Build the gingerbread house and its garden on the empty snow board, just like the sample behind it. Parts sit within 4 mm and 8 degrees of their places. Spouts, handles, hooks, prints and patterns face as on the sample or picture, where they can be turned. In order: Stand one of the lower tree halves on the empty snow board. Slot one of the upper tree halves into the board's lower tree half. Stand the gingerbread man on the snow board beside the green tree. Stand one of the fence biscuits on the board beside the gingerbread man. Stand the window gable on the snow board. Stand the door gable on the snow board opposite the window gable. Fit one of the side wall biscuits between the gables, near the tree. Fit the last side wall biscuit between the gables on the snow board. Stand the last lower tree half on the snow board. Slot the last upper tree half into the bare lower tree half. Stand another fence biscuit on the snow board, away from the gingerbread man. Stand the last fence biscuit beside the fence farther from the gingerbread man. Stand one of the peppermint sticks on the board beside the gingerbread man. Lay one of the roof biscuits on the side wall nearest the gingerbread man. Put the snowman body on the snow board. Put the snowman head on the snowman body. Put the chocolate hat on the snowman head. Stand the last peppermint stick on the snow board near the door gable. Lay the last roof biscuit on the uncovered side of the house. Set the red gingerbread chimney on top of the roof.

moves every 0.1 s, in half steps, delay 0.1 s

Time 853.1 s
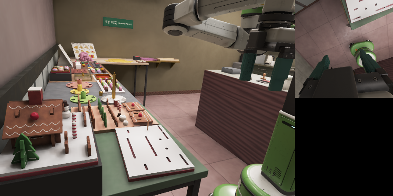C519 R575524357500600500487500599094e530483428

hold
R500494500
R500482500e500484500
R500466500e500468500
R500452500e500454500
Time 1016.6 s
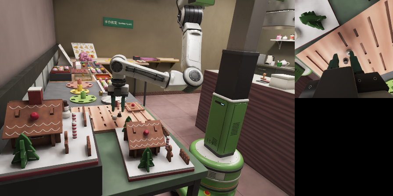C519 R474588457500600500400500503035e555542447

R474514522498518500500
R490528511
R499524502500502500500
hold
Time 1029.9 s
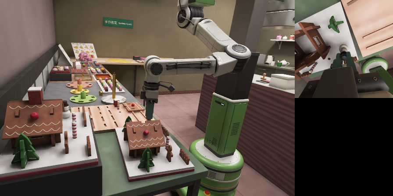C519 R512586433500600500490500600018e594514431

R498508500
R498506500
R500506500
R500508500
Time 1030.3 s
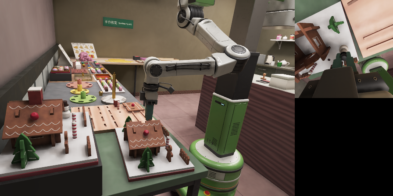C519 R512587433500600500490500600018e594515431

R500506500
R500504502
R500504502
R500502500
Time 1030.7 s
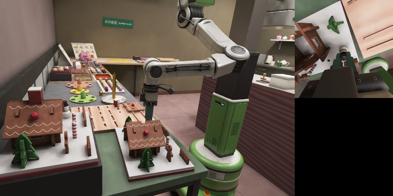C519 R512589433500600500490500600018e594515432

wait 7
R500500500500500500512
hold
hold
hold
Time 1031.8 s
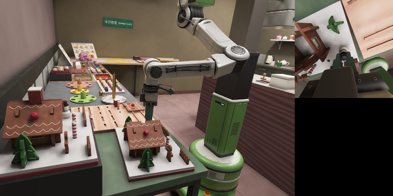C519 R512589433500600500490500600020e594515432

hold
hold
R500486502
R499464504500502500500
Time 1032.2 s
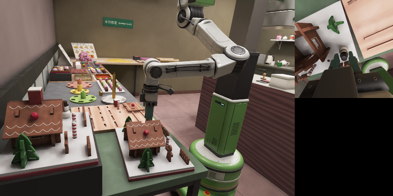C519 R512588433500600500490500600030e594515431

R490456517500510500500
R474466539500524500500
R462482556500534500496
R457492563500538500500
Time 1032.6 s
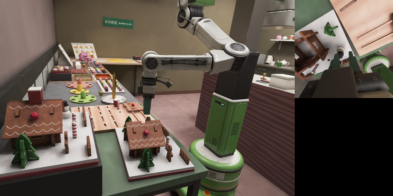C519 R507581440500600500505500600030e589513428

R457498563500538500500
R457500563500538500500
R457500563500540500500
R459500563500540500500
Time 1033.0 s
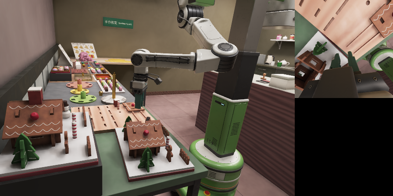C519 R499581452500600500529500596026e579513426

R459500563502538500500
R459500563502538500500
R457500563500538500500
R457500563500538502500
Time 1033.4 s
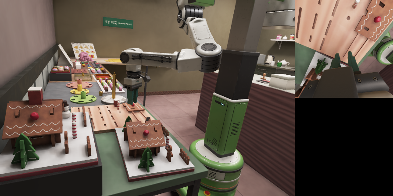C519 R491581465500600500555500583026e564514424

R457500563500538502500
R459500561500538500500
R459500563500538500500e416494511
R457500563500538500500e417494515
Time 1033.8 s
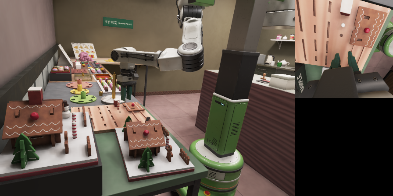C519 R482581478500600500576500565026e548515426

R457502561500538502500
R457504563500538502500
R467516553500532500500
R479534534500522500500
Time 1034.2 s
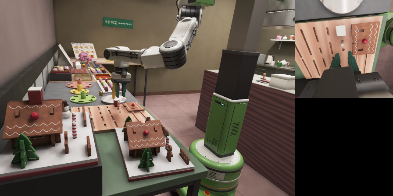C519 R473582491500600500591500542026e531515430

R489534515500510500500
R495518505
hold
hold
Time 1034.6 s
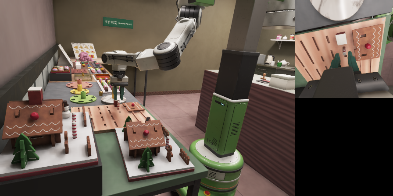C519 R471587494500600500594500535026e526517434

hold
R502518501
R502536501
R502544500
R500540500
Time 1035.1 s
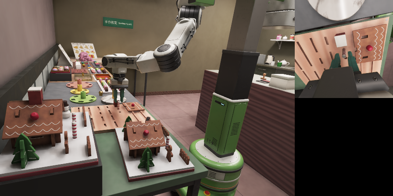C519 R471592495500600500593500536026e526519435

R500526500
hold
hold
R500498500500500500484
hold
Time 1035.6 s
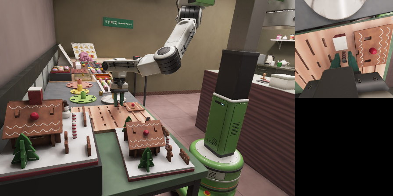C519 R471597495500600500593500535026e527521436

hold
hold
hold
hold
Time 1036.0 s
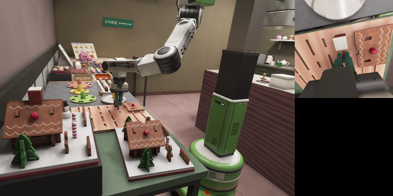C519 R471597495500600500593500535011e527521436

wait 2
R502476500
R505450495
R516430474500502500500
R534428451
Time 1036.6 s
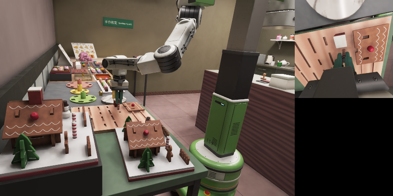C519 R471592494500600500593500536011e527519434

R549446427500502500500e572452446
R560468414500502500500e591454448
R565482407500504500500
R565484407
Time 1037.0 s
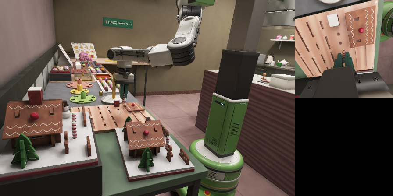C519 R482580478500600500594500534011e546508422

R564484405
R564482405500502500500
R565482407500504498500
R565482407500504498500
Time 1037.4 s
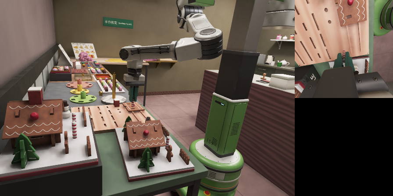C519 R494577461499600500595501532011e564501418

R562484405
R564484405500502500500
R565484407
R563484407500504500500e575458515
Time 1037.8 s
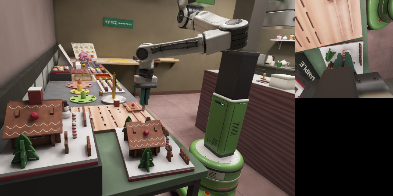C519 R508574441500600500595500530011e584491419

R561496410e566468518
R558512415e554482518
R546532434500502500500
R531546456
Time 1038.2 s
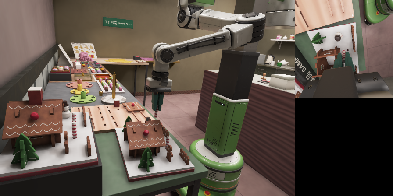C519 R521573422500600500596500528011e598485422

R515560476
R507566488
R503562495
R502552500
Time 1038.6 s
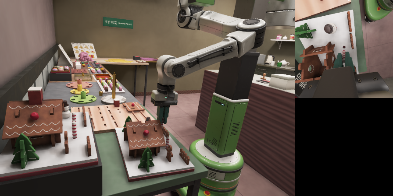C519 R525585415500600501596500528011e600491424

R500530500
R500512500
hold
hold
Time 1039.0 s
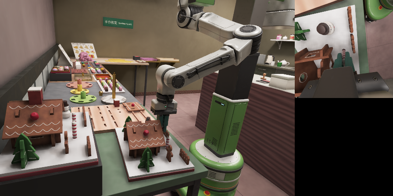C519 R525592415500600500596500528011e599496425

hold
R500500500
R500504500
R498506500
R498508500
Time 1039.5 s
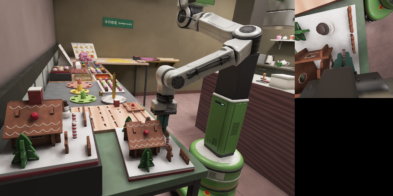C519 R525593415500600500596500528011e598497425

R500508500
R502508500
R500508500
R500506502
